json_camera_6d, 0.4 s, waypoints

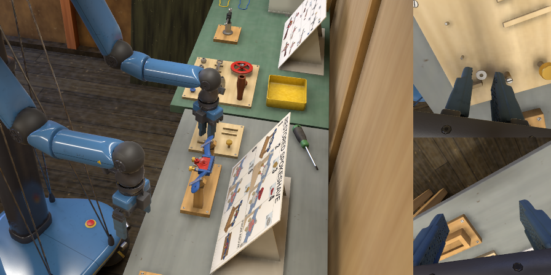R -190 216 1317, -4 76 65, 49 -55 68, 94. L 0 -12 1731, -4 76 65, 76 45 -48, 27. Base. Camera 1157, 4 -76 -65
{"right": {"position": [-0.190, 0.216, 1.317], "rotation": [-0.869, -0.348, 0.351, 0.493, -0.548, 0.676], "gripper": 0.094}, "left": {"position": [0.000, -0.012, 1.731], "rotation": [0.654, -0.473, 0.591, 0.756, 0.447, -0.479], "gripper": 0.027}, "base": [0.000, 0.000, 0.000]}

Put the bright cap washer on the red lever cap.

{"right": {"position": [-0.190, 0.216, 1.317], "rotation": [-0.869, -0.348, 0.351, 0.493, -0.548, 0.676], "gripper": 0.094}, "left": {"position": [-0.001, 0.005, 1.745], "rotation": [0.653, -0.473, 0.591, 0.756, 0.446, -0.478], "gripper": 0.027}, "base": [0.000, 0.000, 0.000]}
